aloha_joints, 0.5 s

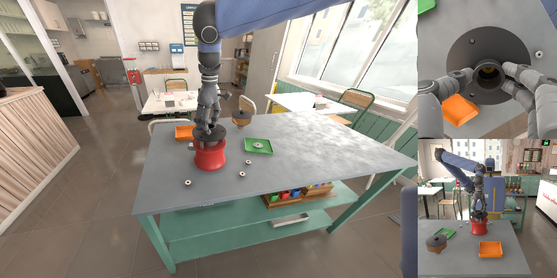R joints 138 25 -119 112 -68 37 33, 668 -82 1039, 0 0 -100, -76 65 0, 42, tips 0 -32 176, 15 32 178, -15 33 178. Torso joints 502. Camera 143 -15 1335, 82 -10 -57, -12 -99 0
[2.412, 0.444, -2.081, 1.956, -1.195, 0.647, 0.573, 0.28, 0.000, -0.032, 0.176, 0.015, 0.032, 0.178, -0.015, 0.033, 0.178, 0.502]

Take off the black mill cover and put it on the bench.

[2.402, 0.340, -2.052, 1.850, -1.197, 0.696, 0.585, 0.18, 0.000, -0.012, 0.170, 0.015, 0.015, 0.174, -0.015, 0.016, 0.174, 0.501]
